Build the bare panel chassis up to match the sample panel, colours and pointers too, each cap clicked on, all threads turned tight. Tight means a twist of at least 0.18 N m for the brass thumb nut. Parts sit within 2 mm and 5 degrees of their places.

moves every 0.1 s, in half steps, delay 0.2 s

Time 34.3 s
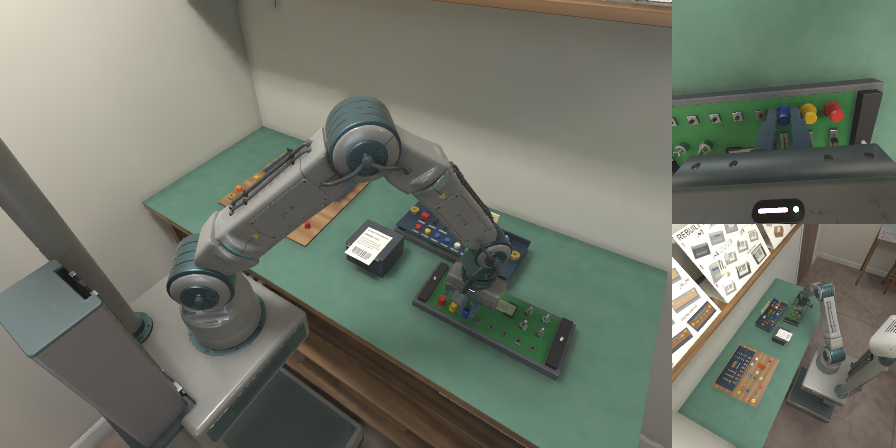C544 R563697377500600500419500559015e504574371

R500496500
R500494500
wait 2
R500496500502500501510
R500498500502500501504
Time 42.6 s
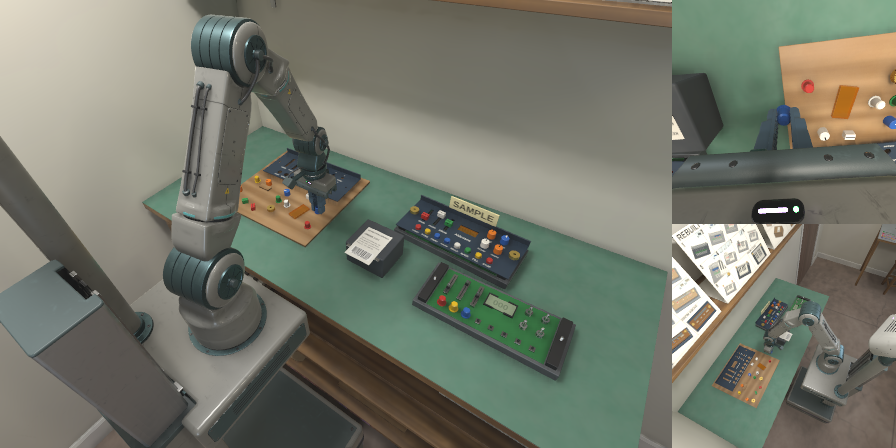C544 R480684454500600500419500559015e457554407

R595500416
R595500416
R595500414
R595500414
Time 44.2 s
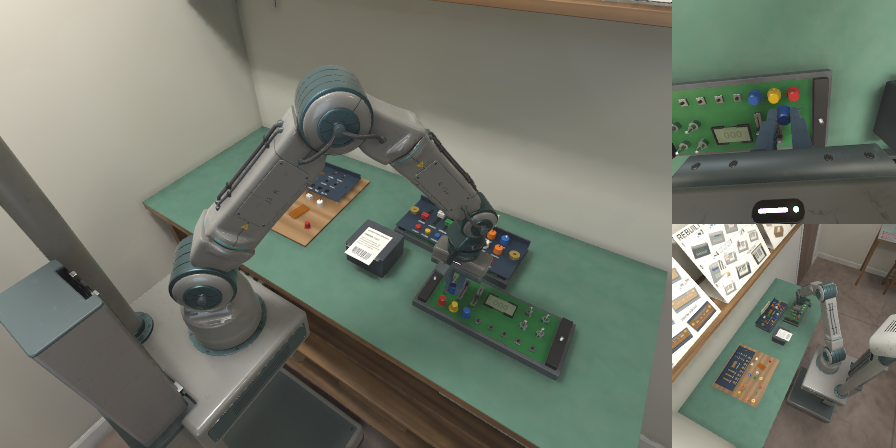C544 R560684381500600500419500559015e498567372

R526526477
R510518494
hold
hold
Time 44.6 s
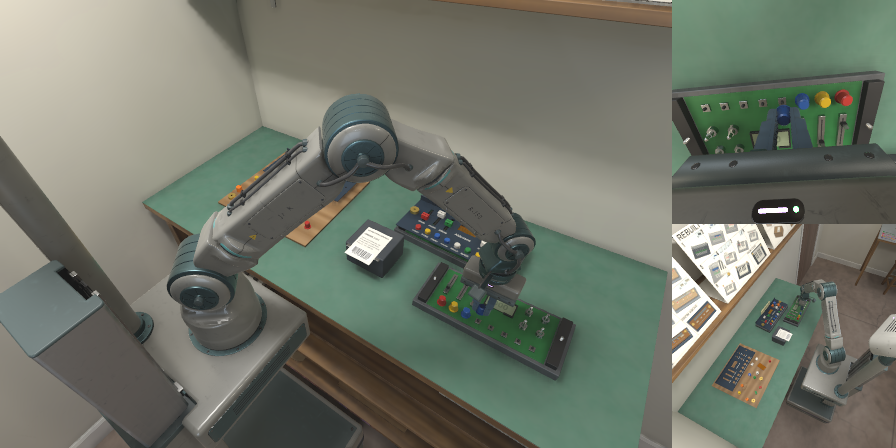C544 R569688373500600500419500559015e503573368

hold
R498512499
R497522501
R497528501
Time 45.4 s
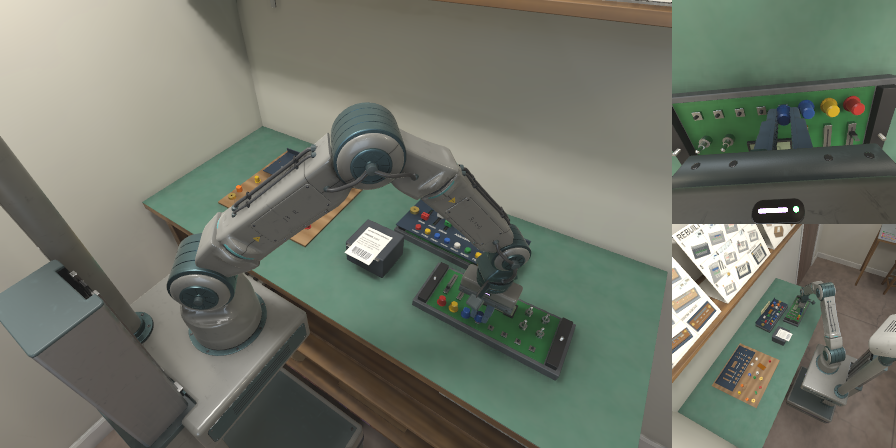C544 R569695373500600500419500559015e506576369

R500512500
R500514500
R500512500
R498512499
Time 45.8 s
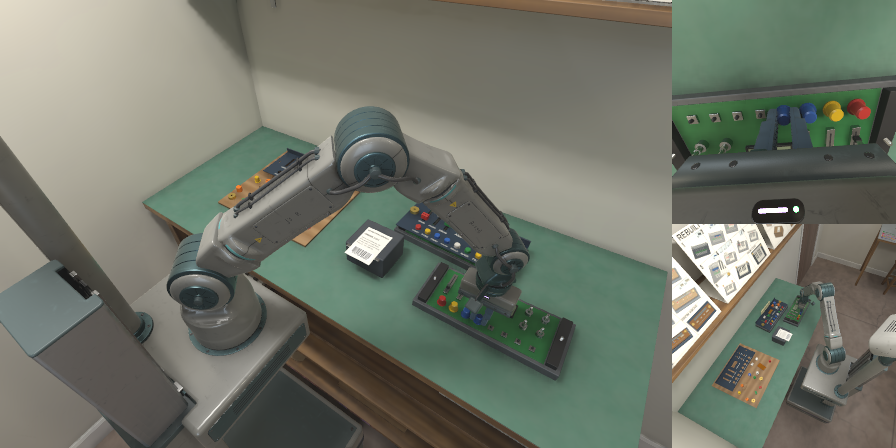C544 R569697373500600500419500559015e507577369

R498510499
R498502499
R498496499
R498494499
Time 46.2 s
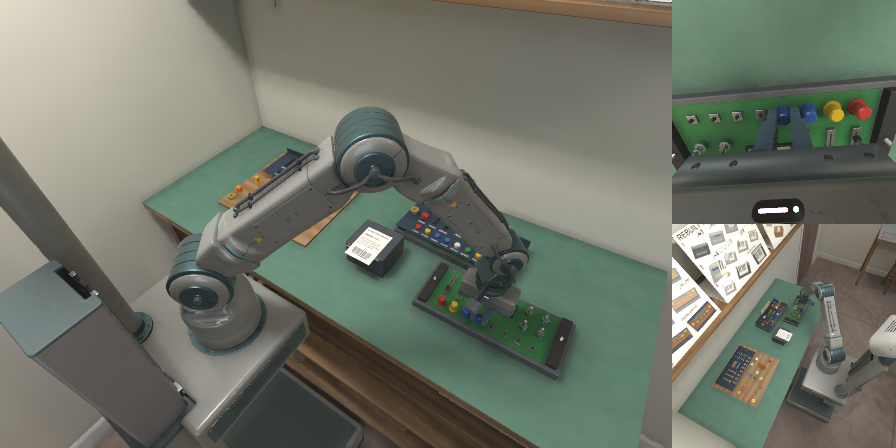C544 R569697373500600500419500559015e507577369

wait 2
R498496499500500500510
R498498499500500500504
R500500500
hold
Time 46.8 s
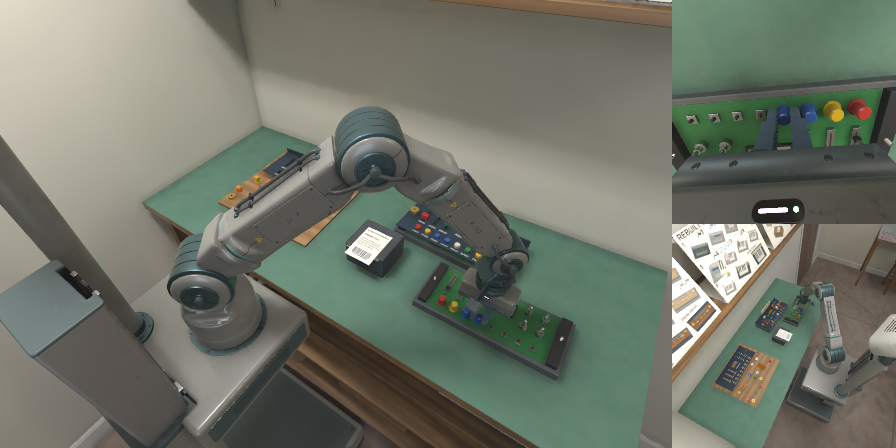C544 R569697373501600500419501559023e506577369

hold
hold
hold
hold
R500480500
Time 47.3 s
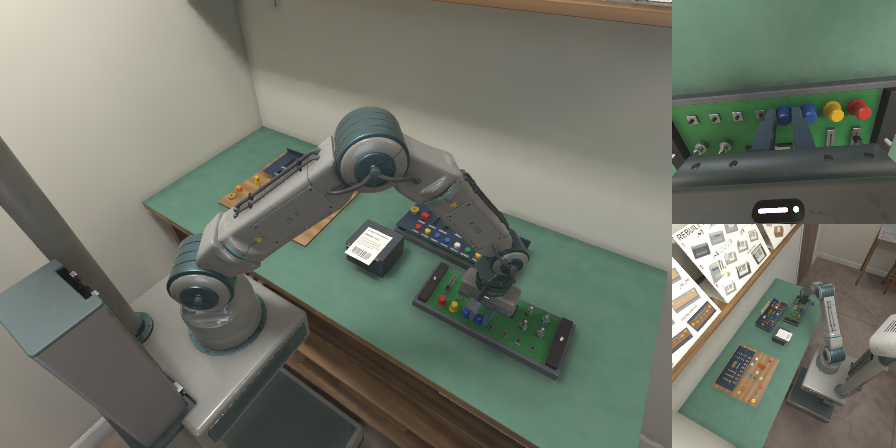C544 R569697373500600500419500559019e506577369

R496458503
R477440520
R456438541500500500504
R432458565
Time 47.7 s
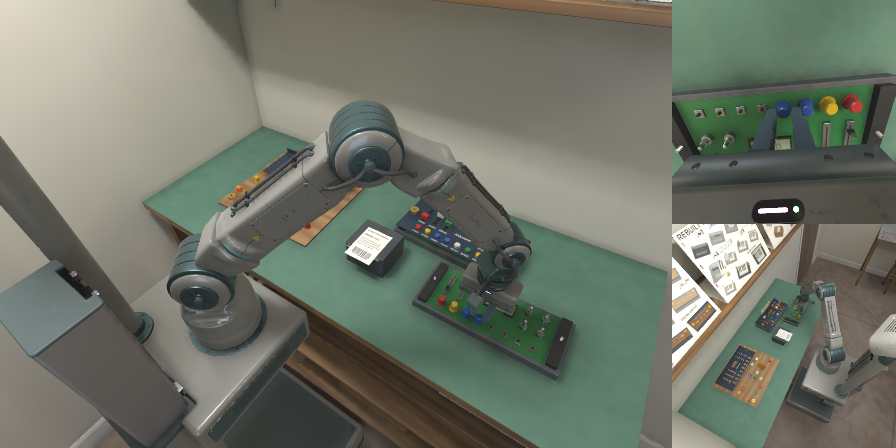C544 R567689375500600500419500559019e502572369

R413484581
R406498588
R406498588
R406500588
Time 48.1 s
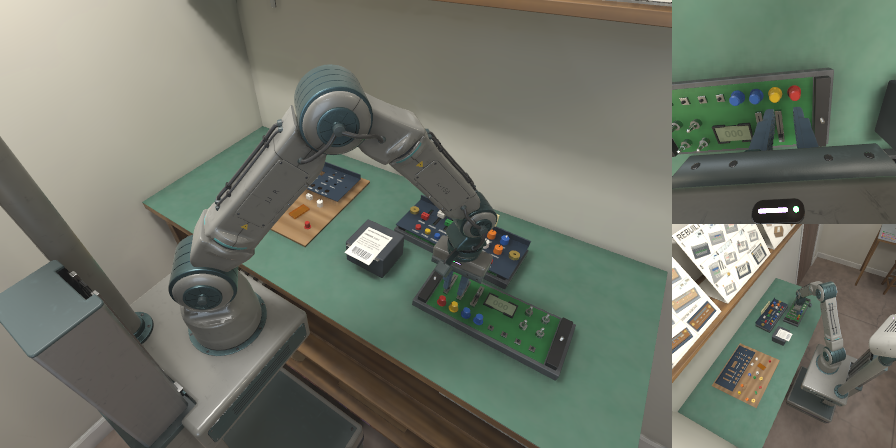C544 R551684391501600500419501559023e491562377

R406500588
R406500588
R404498587
R404500587
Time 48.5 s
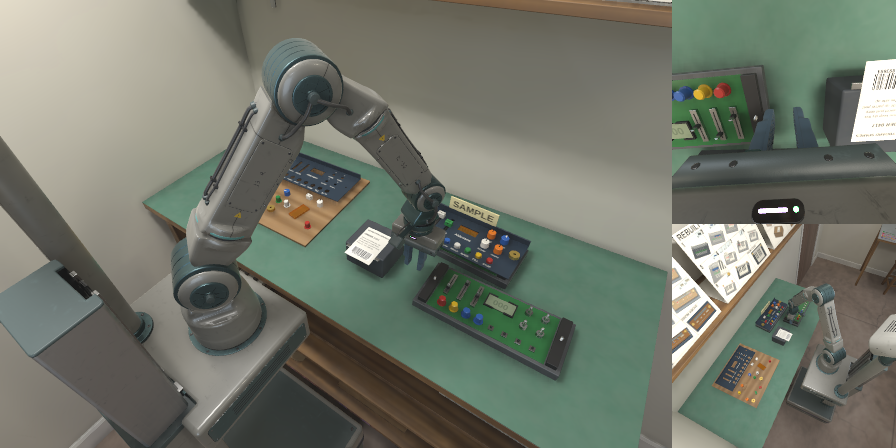C544 R531684410501600500419501559023e481557387

R406500591
R405500590499500502500
R406500588
R406500588
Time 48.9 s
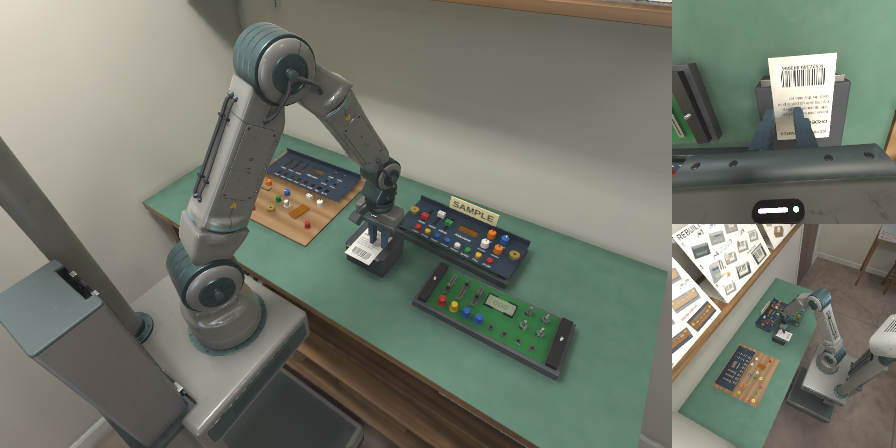C544 R511684429500600500419500559023e471554396

R406500588
R406500588
R406500588
R406500588
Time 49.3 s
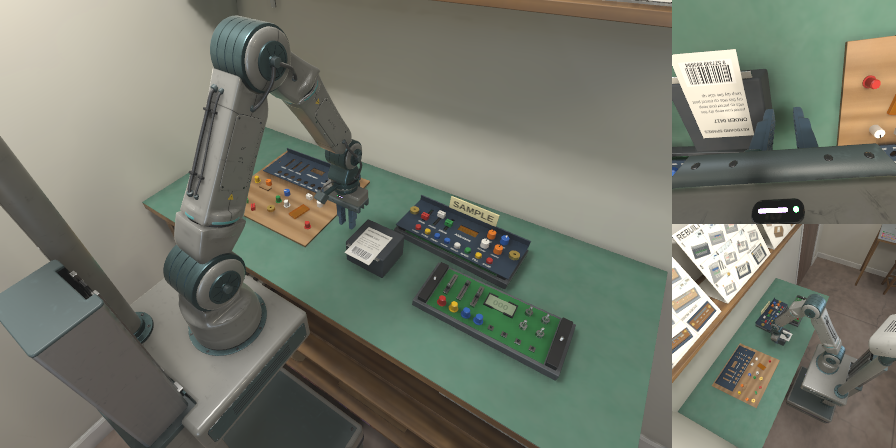C544 R491684448500600500419500559023e461554406

R406500588
R406500588
R406500588
R406500588
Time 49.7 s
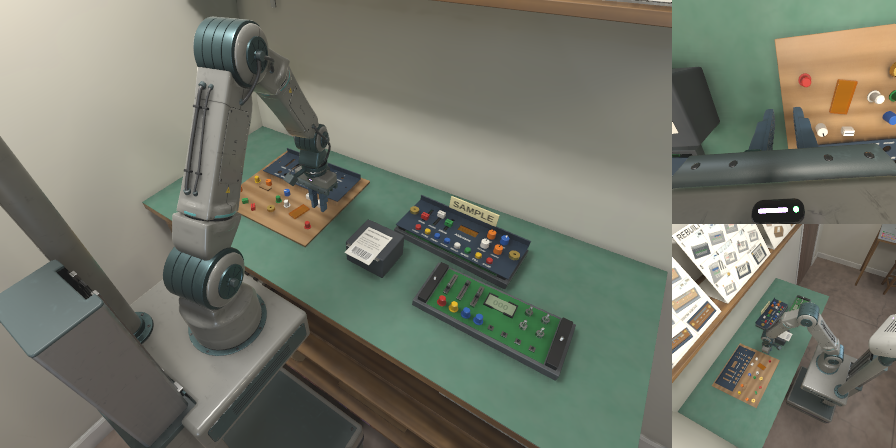C544 R471684467500600500419500559023e451557416

R408504587
R420520577
R436536561
R464544534
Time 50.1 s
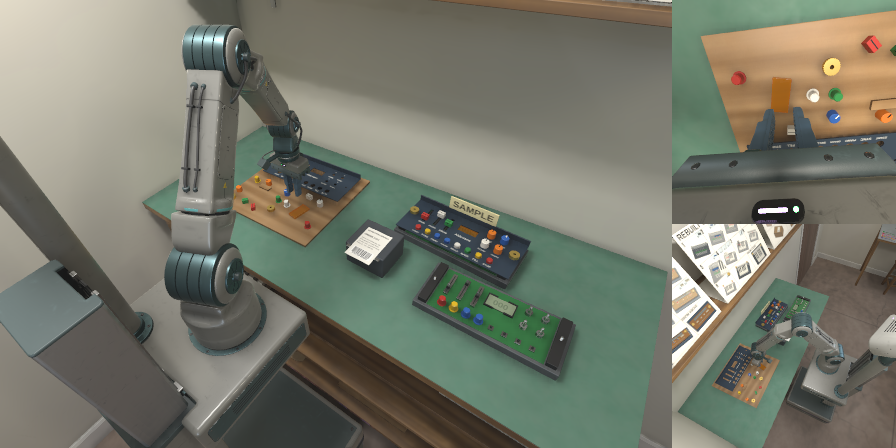C544 R452685485500600500419500559023e442563426

R485540513
R499524502
R500508500
hold
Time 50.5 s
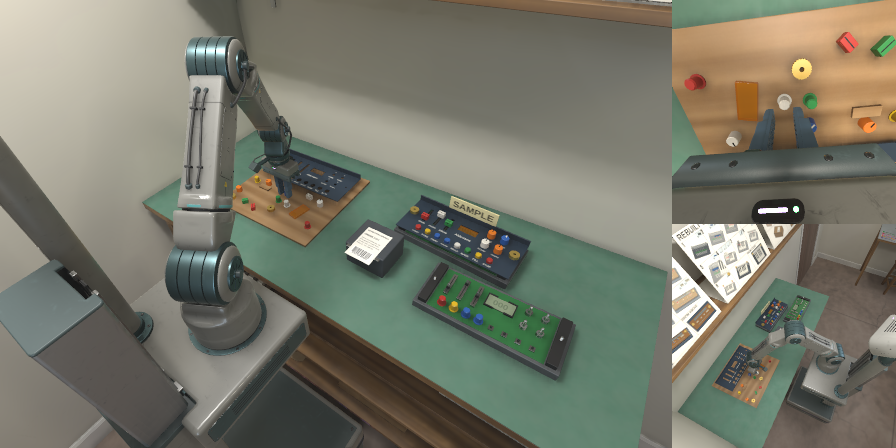C544 R447693489500600500419500559023e440569432

hold
hold
R500518500
R498536499
R498544499
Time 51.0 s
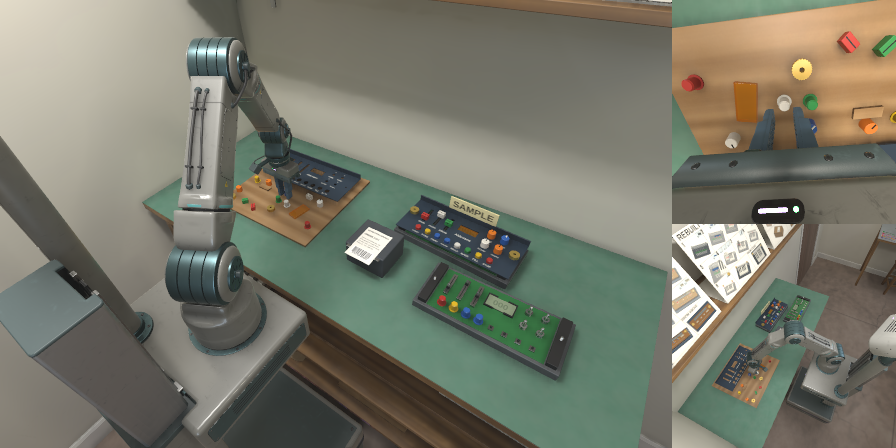C544 R447695489500600500419500559023e440569433

R500538500
R501522498
R500508500
hold
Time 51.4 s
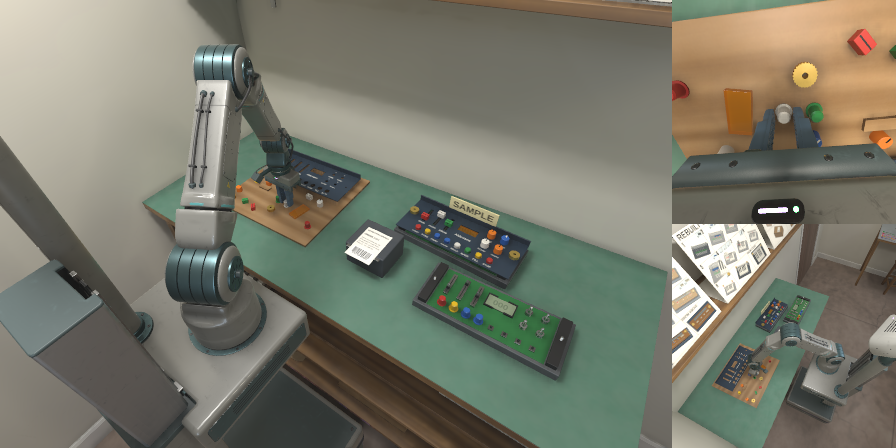C544 R446702489500600500419500559023e440574437

R500500500500500500477
hold
hold
hold
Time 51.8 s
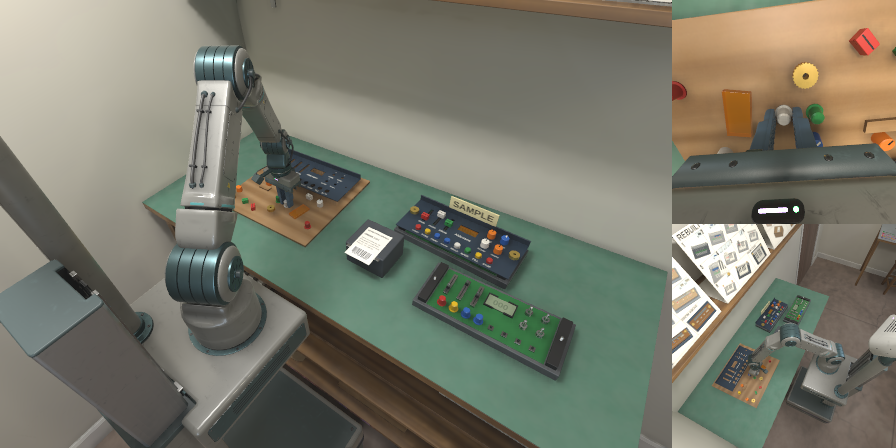C544 R446702489500600500419500559015e440574437

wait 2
R500480500
R501456498
R505428494
R517414483
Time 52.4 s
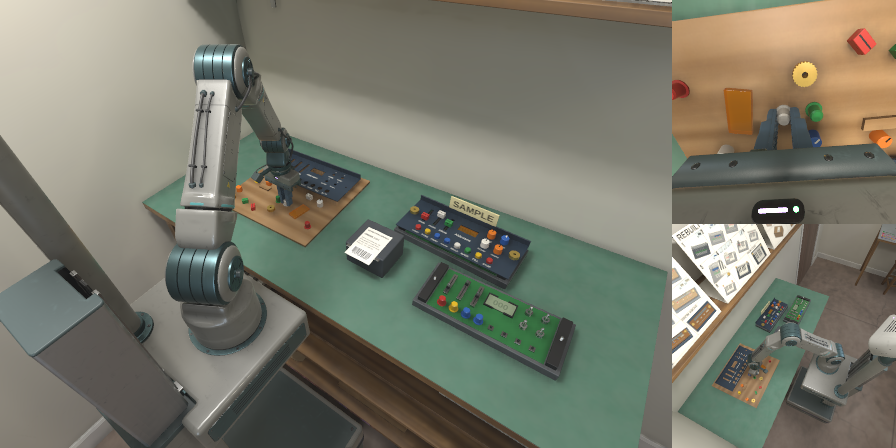C544 R446698489500600500419500559015e440571435

R546430458
R574460431
R592484417
R594494414
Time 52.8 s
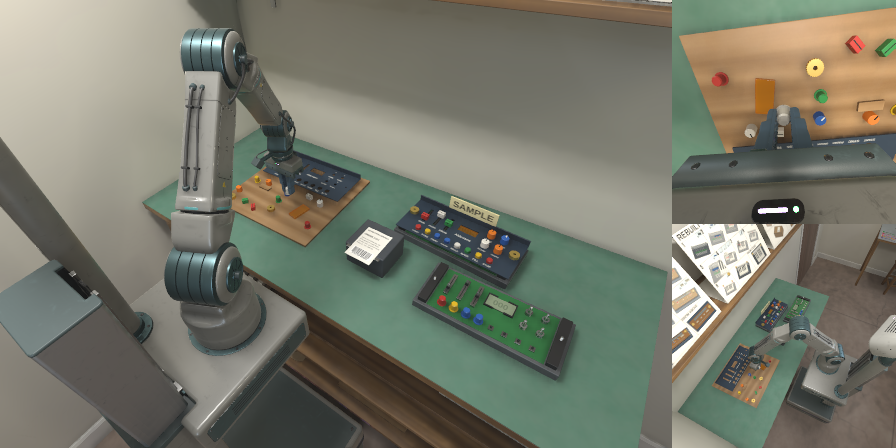C544 R455684481500600501419500559015e444561423

R594500414
R594500414
R594500414
R594500414
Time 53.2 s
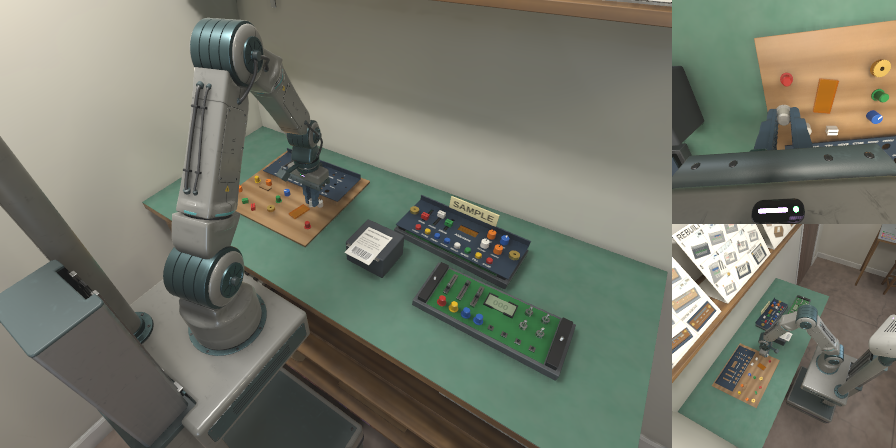C544 R475684462500600500419500559015e454556413

R594500414
R594500414
R594500414
R594500414
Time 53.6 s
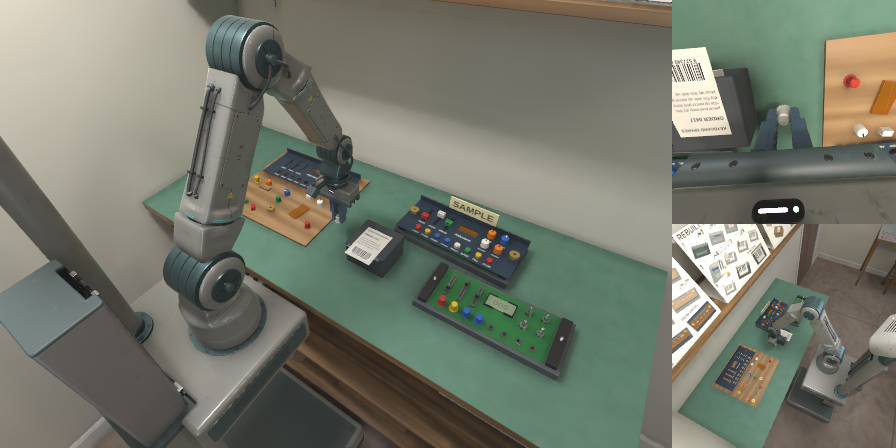C544 R495684444500600500419500559015e463554404

R594500414
R593500415
R593500415
R592500413
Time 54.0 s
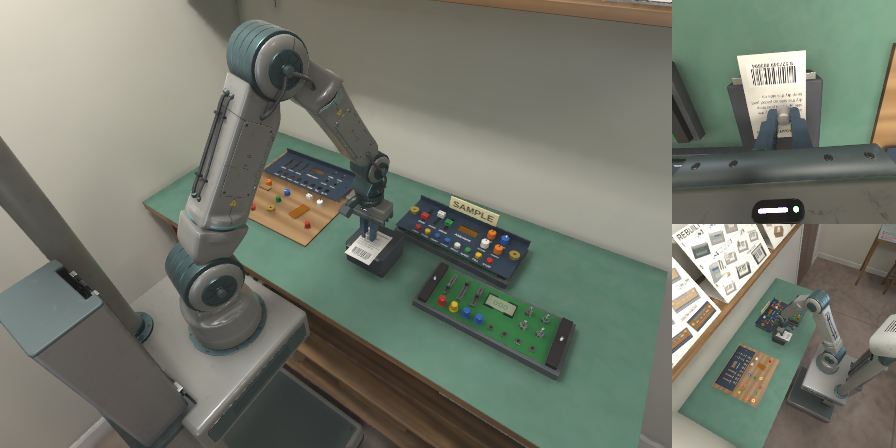C544 R515684426500600500419500559015e473555395

R594500414
R594500414
R594500414
R594500414
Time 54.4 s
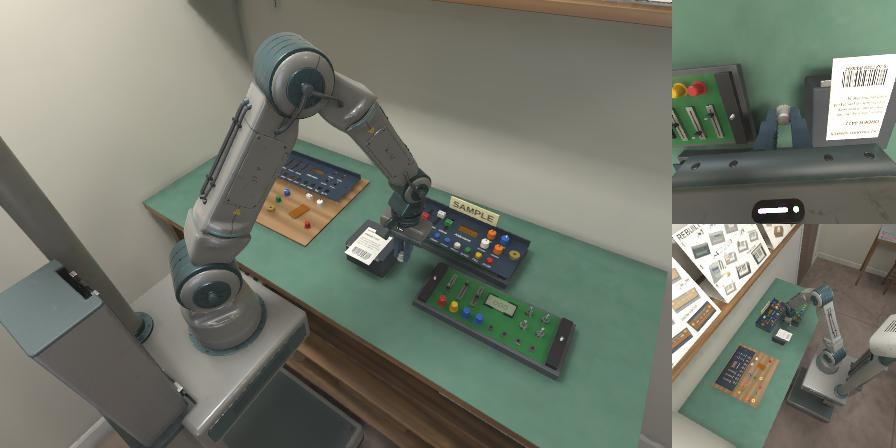C544 R534684407500600500419500559015e483558386

R594500414
R594500414
R594502414
R591502415
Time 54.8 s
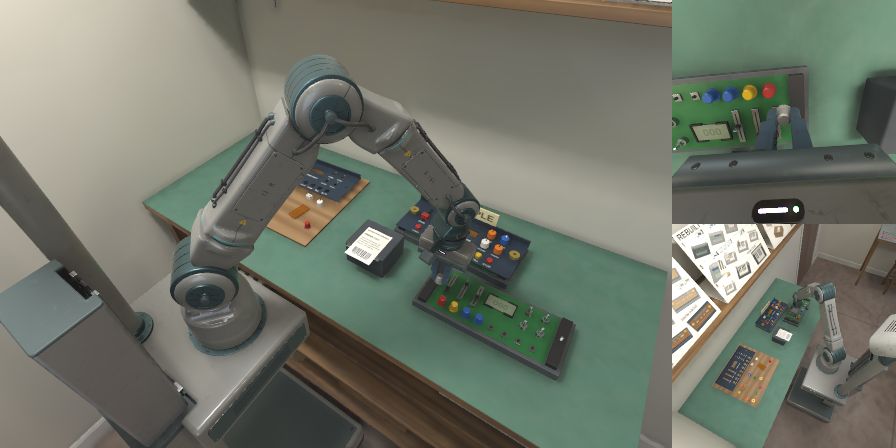C544 R554684388500600500419500559015e493564377

R583506422
R574512433501500498500
R549522457
R526526477
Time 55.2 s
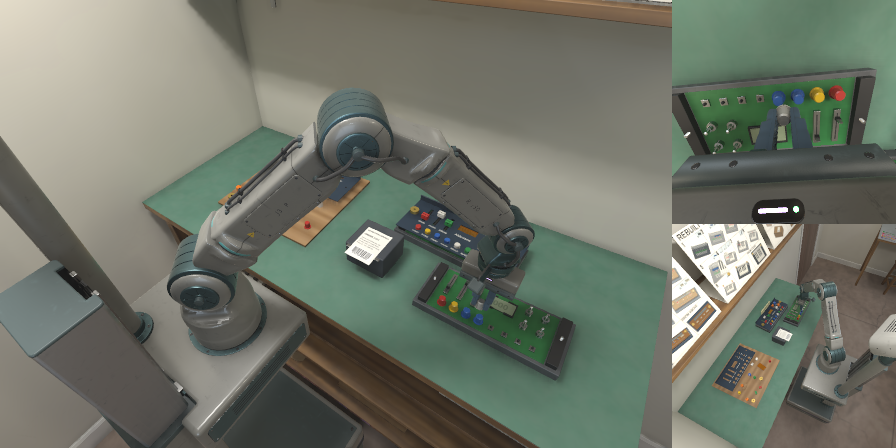C544 R572685372500600500419500559015e503573368

R508518493
hold
hold
hold
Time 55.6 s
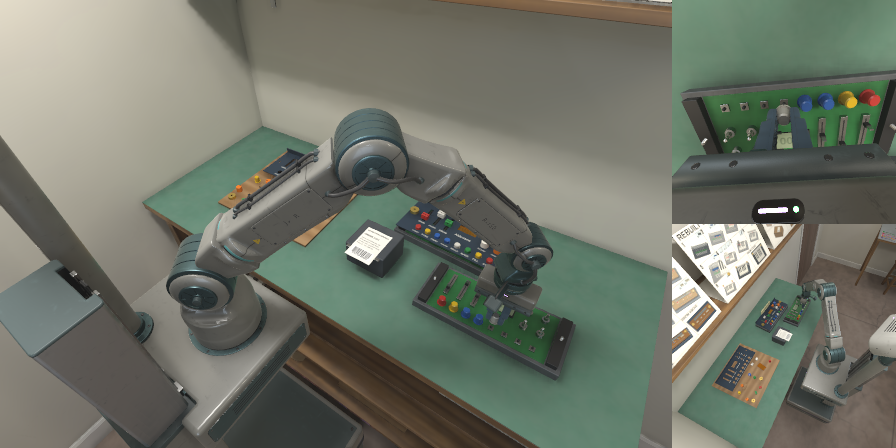C544 R575689368500600500419500559015e506576366

hold
R500512500
R500522500
R500528500
R499526502
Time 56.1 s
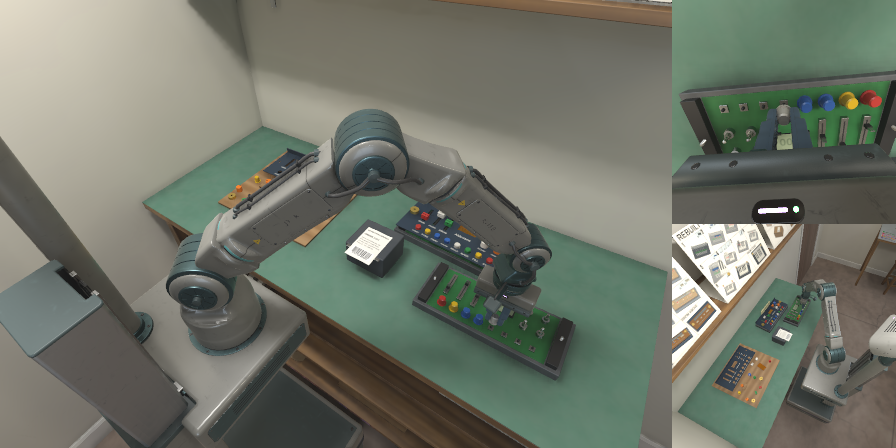C544 R575691369500600500419500559015e507578366

R499520502
R500512500
R500510500
R500512500
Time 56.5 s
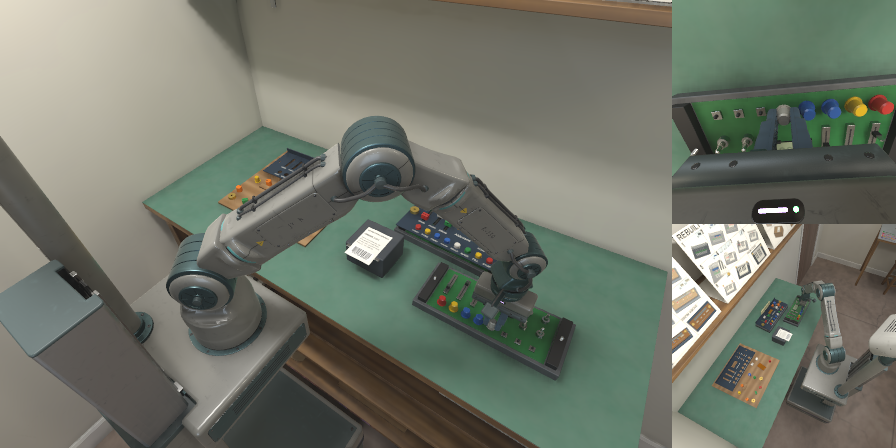C544 R575695369500600500419500559015e509580367

R500512500
R500514500
hold
hold
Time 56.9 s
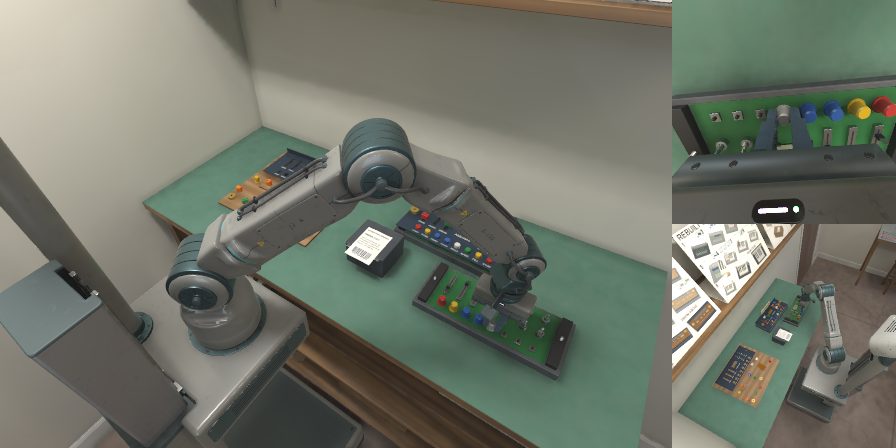C544 R575697369501600500419501559015e509581367

R500504500
R500496500
hold
hold
R500498500500500500510
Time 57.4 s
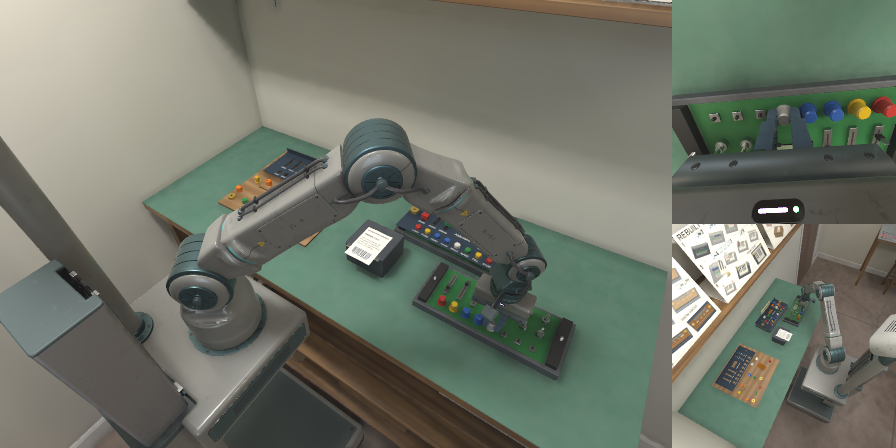C544 R575697369500600500419500559015e509581367

R500500500500500500504
hold
hold
hold
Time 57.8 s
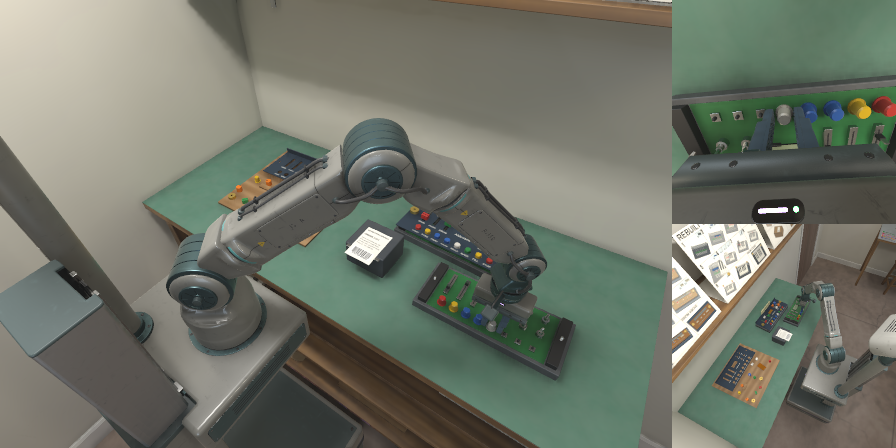C544 R575697369500600500419500559019e509581367

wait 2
R500480500
R496458503
R477440520
R454438542500500500504
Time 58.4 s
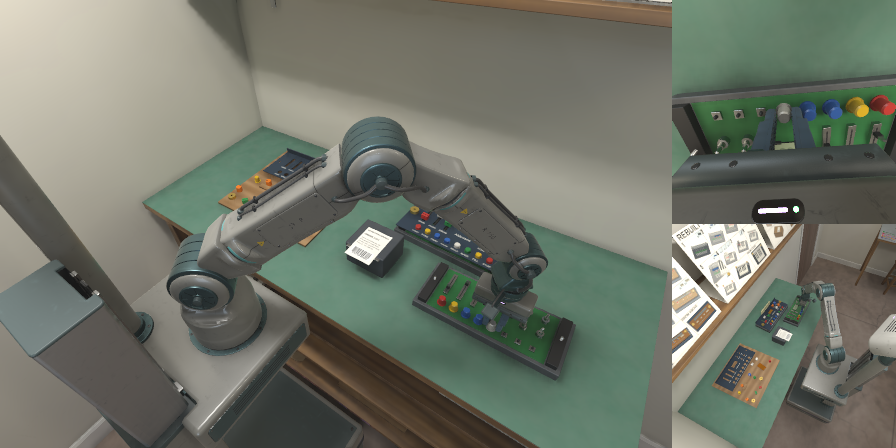C544 R575692369500600500419500559019e507578367

R429458566
R411484582
R403498589
R402498591
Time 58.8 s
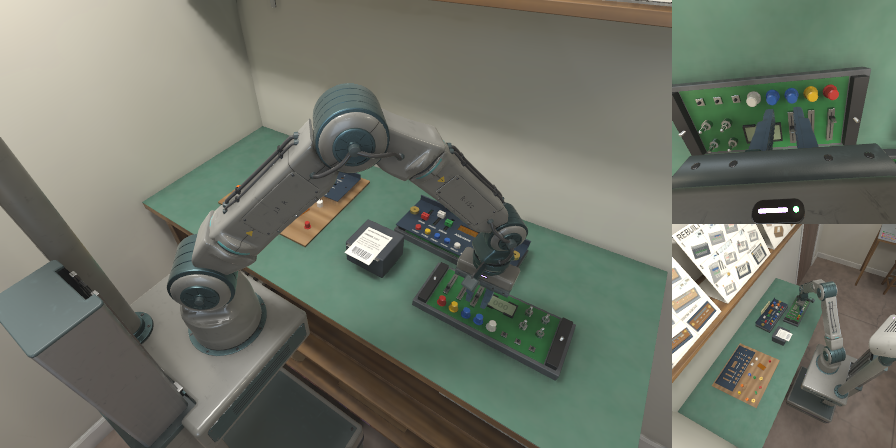C544 R561684382501600500419501559023e497567373

R401498588
R401500588
R403500589
R403500589
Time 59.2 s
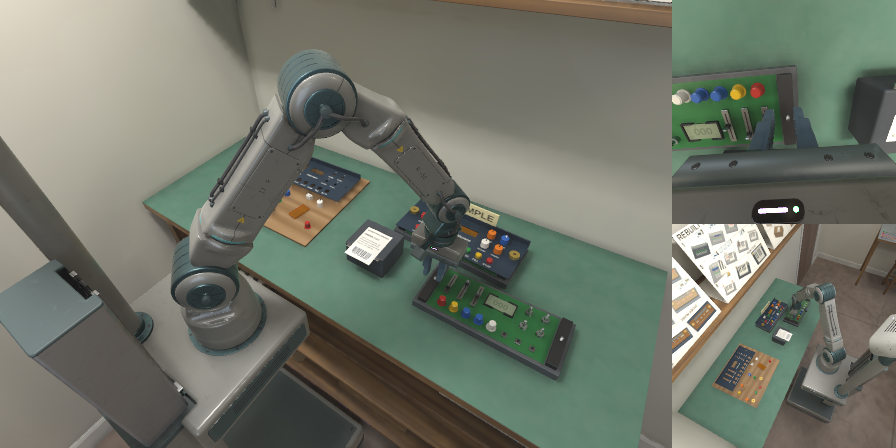C544 R541684401501600500419501559023e486559383

R403500589
R403500589
R403498589
R401500588
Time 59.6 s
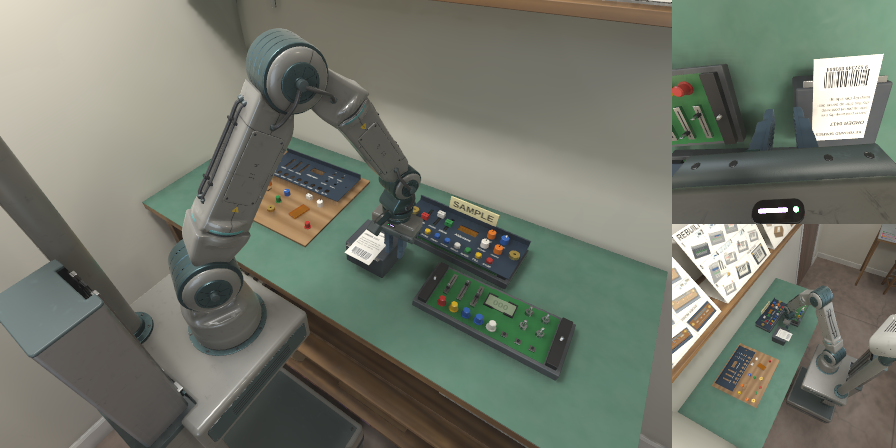C544 R520684420501600500419501559023e475555392

R404500587
R403500589
R403500589
R403500589
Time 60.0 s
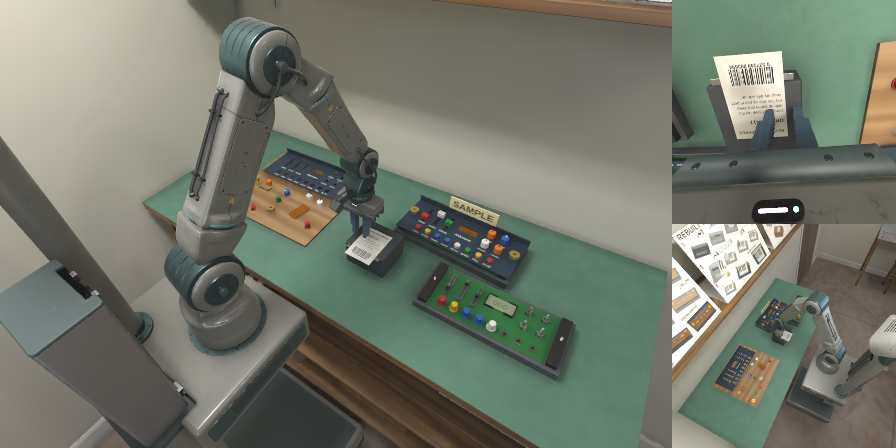C544 R500684439501600500419500559023e465554401

R403500589
R403500589
R403500589
R403500589
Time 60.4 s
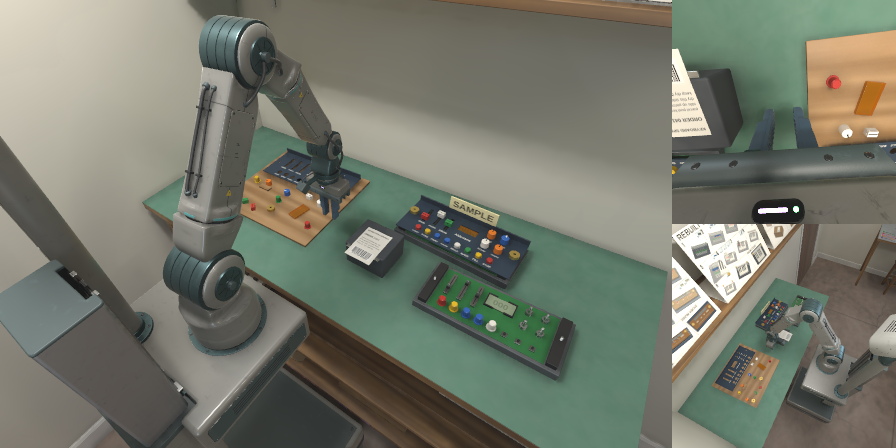C544 R479684458500600500419500559023e455555411

R403500589
R404500587
R403500589
R406504588
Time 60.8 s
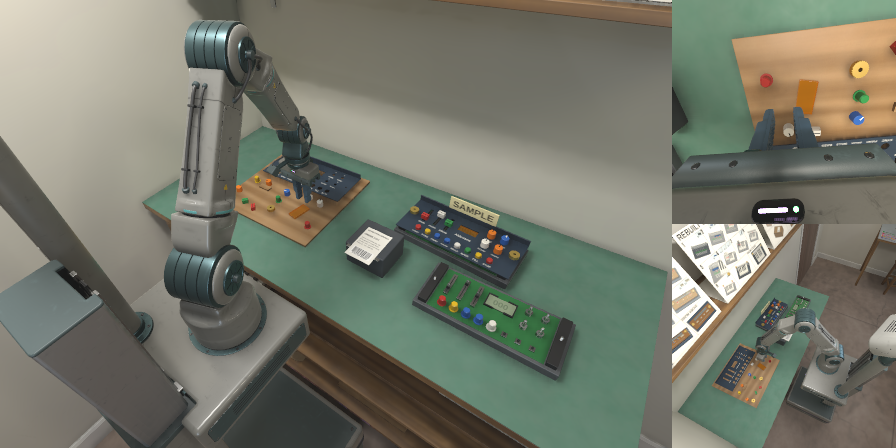C544 R458684477500600500419500559023e445559421

R416520575
R433536559
R461544537500500500500
R486542516
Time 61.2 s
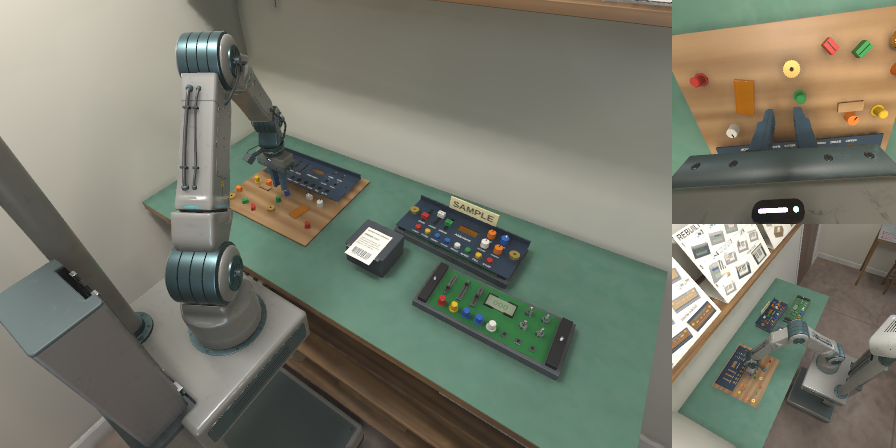C544 R440688493500600500419500559023e436567431

R499526502
hold
hold
hold
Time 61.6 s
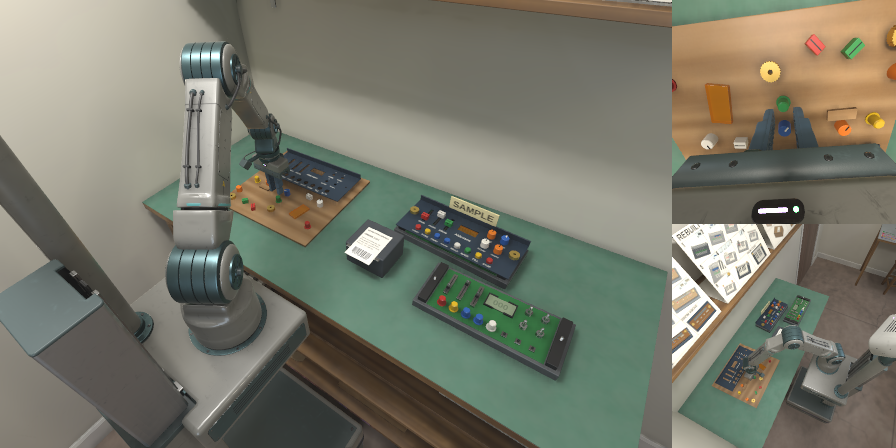C544 R439693495500600500419500559023e435571435

hold
R500518500
R500536500
R500544500
R500538500
